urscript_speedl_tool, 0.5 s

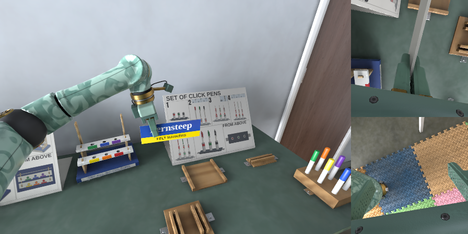R 524 317 -42, -4 91 42, 99 0 11, 110. L -69 294 467, 20 98 5, 23 0 -97, 2. Base. Head 28 27. Camera 498, 0 45 89, 100 0 0

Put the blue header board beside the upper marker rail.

speedl(in_tool([0.000, 0.000, 0.000, 0.00, 0.00, 0.00]), a=5) # right
rq_move(0) # right
speedl(in_tool([-0.189, -0.094, -0.088, 0.03, 0.01, -0.15]), a=5) # left
rq_move(254) # left
set_base([0.001, -0.001, 0.001])
set_head([0.00, 0.00])
